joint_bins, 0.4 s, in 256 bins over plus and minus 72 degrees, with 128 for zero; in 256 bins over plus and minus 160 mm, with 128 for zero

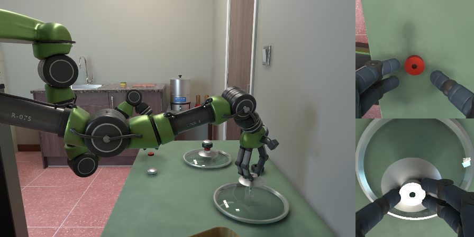R joints -23 64 42 14 -68 159, 773 99 100, 0 0 -100, -73 -68 0, 22, tips 0 -24 145, 12 15 146, -12 15 147. L joints 47 3 138 28 -107 153, 357 446 43, 0 0 -100, 100 6 0, 36, tips 0 27 145, 12 -26 146, -12 -26 146. Torso joints 458. Base. Camera 685 -646 447, -17 96 -23, 98 18 -1

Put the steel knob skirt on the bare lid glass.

128 126 132 128 127 129 16 128 128 128 128 128 128 128 128 128 128 128 128 128 128 128 73 128 128 128 128 128 128 128 128 128 128 128 128 128
